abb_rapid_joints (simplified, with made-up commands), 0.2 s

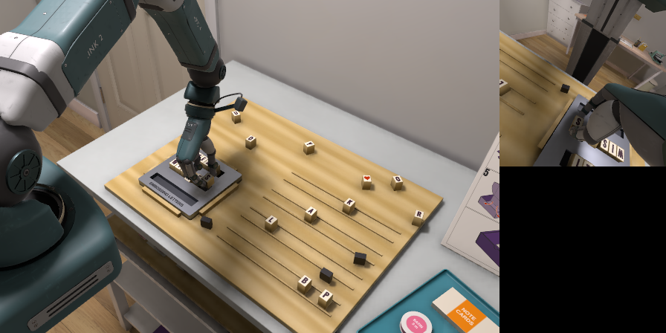R joints -21 67 83 60 -154, 476 128 866, 14 -22 -96, -99 -1 -14, 10, tips 15 27 125, 15 61 125, 6 44 71. Torso joints 791. Base. Camera -41 -484 1627, 54 50 -68, 67 -74 -1
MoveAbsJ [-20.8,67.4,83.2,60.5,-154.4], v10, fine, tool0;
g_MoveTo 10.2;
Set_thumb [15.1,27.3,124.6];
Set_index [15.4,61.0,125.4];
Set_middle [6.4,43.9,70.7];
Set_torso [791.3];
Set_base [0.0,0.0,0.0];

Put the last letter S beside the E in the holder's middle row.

MoveAbsJ [-21.4,68.0,82.5,60.8,-153.3], v20, fine, tool0;
g_MoveTo 0.0;
Set_thumb [15.2,30.6,123.3];
Set_index [15.5,59.2,124.8];
Set_middle [6.3,43.7,71.0];
